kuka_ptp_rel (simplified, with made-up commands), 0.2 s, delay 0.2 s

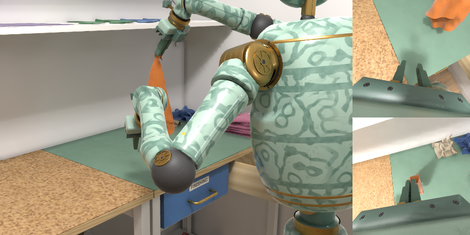R joints 111 -11 -74 70 99 -114 104, 552 135 1181, 60 11 -79, 18 -98 0, 2. L joints -9 51 13 138 -151 85 162, 410 311 925, 58 -27 -77, -42 -91 0, 29. Torso joints 307. Base. Camera -598 1001 1312, 75 -61 -24, -63 -78 0

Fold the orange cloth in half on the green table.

R: PTP_REL {A1 -0.32, A2 0.21, A3 -0.19, A4 0.42, A5 -0.27, A6 0.17, A7 0.12}
R: GRIP(3.8)
